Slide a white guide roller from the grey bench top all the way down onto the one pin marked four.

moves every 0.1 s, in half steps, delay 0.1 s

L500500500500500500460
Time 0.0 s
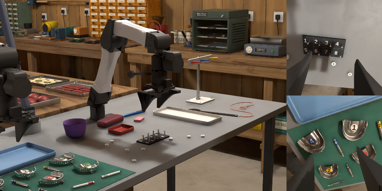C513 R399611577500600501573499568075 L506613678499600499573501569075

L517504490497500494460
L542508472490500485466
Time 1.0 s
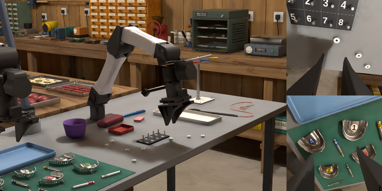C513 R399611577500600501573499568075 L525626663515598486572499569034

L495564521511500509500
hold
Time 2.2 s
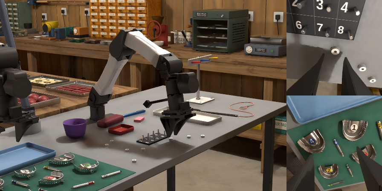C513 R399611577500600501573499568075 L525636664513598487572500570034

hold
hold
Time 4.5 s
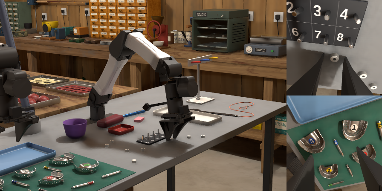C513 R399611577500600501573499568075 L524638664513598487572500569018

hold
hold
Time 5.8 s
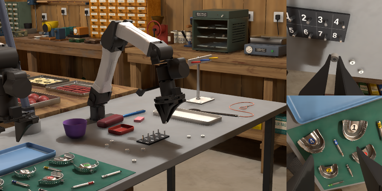C513 R399611577500600501573499568075 L518624674517597484572499570013

L476544532503502506500
L481540523503502508500
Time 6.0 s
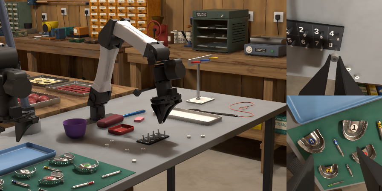C513 R399611577500600501573499568075 L515627677515598486572499570013

L490526512
hold
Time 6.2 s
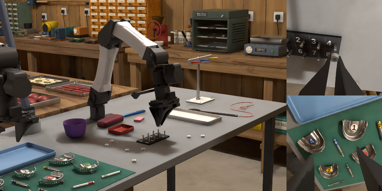C513 R399611577500600501573499568075 L513630679513598487572499570013

hold
L500508502
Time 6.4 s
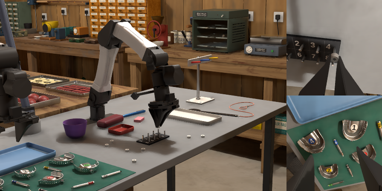C513 R399611577500600501573499568075 L513630679513598487572499570013

L500510498
L501514490
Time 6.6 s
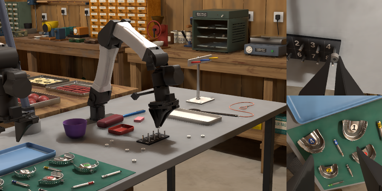C513 R399611577500600501573499568075 L513630679513598487572499569013

L500518488499502504500
L499522490501500504500
L499524494501500506500
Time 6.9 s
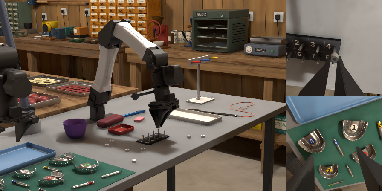C513 R399611577500600501573499568075 L513631679513598487572500569013

L499524496503500506500
hold
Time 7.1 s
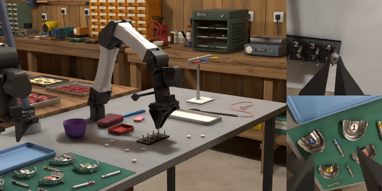C513 R399611577500600501573499568075 L513632679512599488572500569013

hold
hold
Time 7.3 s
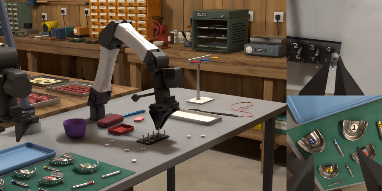C513 R399611577500600501573499568075 L513633679512599488572500569013

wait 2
L507512493496500499500
L511516490493500493500
L513522490
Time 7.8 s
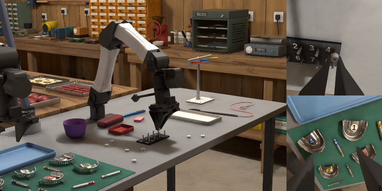C513 R399611577500600501573499568075 L513633679512599488572500569013

L511528490
L505528495495500495500
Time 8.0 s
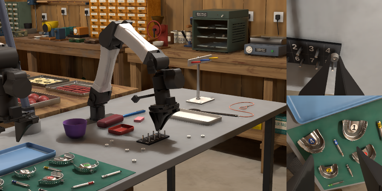C513 R399611577500600501573499568075 L513634679513598488572500569013

L500526500497500496500
L498522502
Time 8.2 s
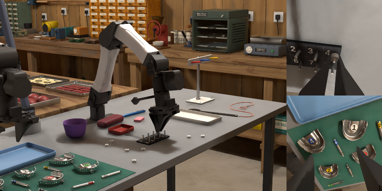C513 R399611577500600501573499568075 L513636679513598487572499569013

hold
hold
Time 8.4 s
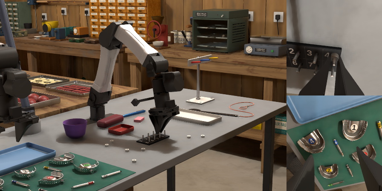C513 R399611577500600501573499568075 L513636679513598487572499569013

L500504500500500500514
L502494498
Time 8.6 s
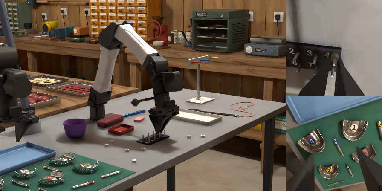C513 R399611577500600501573499568075 L513636679514598487572499569013

L502482500498500498500
L498470502500500500500
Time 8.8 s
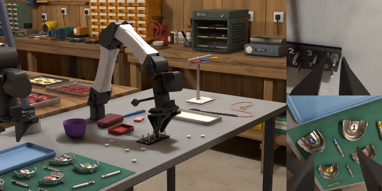C513 R399611577500600501573499568075 L513636679514598487572499569027

L488456512505500503500
L475436524507500509500
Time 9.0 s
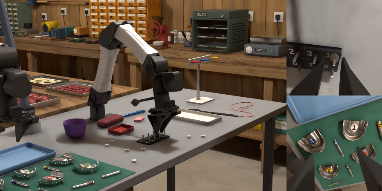C513 R399611577500600501573499568075 L513636679513598488572499569027

L469404527507500509500
L468374531
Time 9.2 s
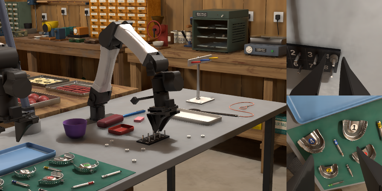C513 R399611577500600501573499568075 L511633681510599490572500569027

L472360528500500500500
L480366527495502493500
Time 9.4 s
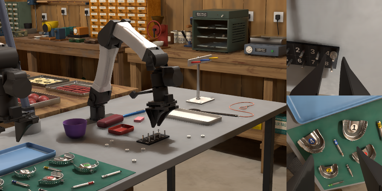C513 R399611577500600501573499568075 L510626682510599490572500569027

L480400527493502491500
L482440527
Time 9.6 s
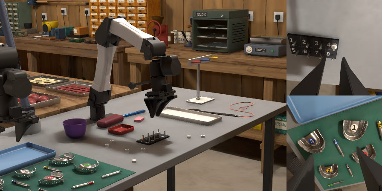C513 R399611577500600501573499568075 L509617683513598488572499569027

L485470522
hold
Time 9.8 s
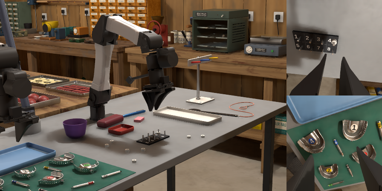C513 R399611577500600501573499568075 L508614684514598486572499569027

hold
hold
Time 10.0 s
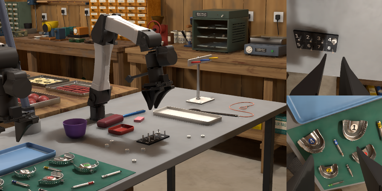C513 R399611577500600501573499568075 L508614684514598486572499569027

hold
L494498513500500500500
hold
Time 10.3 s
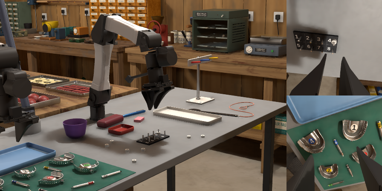C513 R399611577500600501573499568075 L508614684514598486572499569027

hold
hold
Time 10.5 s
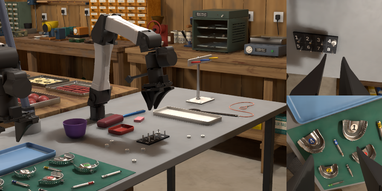C513 R399611577500600501573499568075 L508615685513598487572499569027

hold
hold
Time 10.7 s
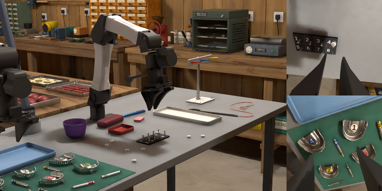C513 R399611577500600501573499568075 L508615685513598487572499569027

hold
hold
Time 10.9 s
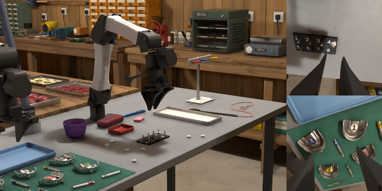C513 R399611577500600501573499568075 L508615685513598487572499569027

hold
hold
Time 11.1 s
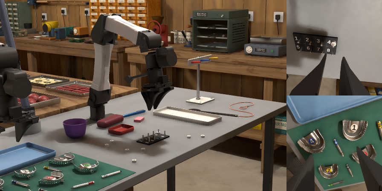C513 R399611577500600501573499568075 L508615685513598487572499569027

hold
hold
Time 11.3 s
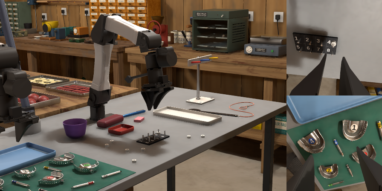C513 R399611577500600501573499568075 L508615685513598487572499569027

done
